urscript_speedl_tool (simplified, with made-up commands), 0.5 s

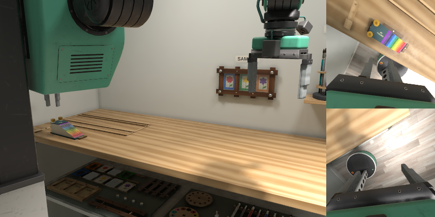R 261 104 641, 0 100 0, 66 0 -75, 110. L -517 255 1266, 0 100 1, 98 0 -19, 39. Base. Camera 424, 0 22 98, 100 1 0

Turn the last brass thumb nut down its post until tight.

right: speedl(in_tool([0.001, -0.001, 0.000, 0.00, 0.00, 0.00]), a=5)
right: rq_move(0)
left: speedl(in_tool([-0.002, 0.002, -0.001, 0.00, 0.00, 0.00]), a=5)
left: rq_move(165)
set_base([0.000, 0.000, 0.000])
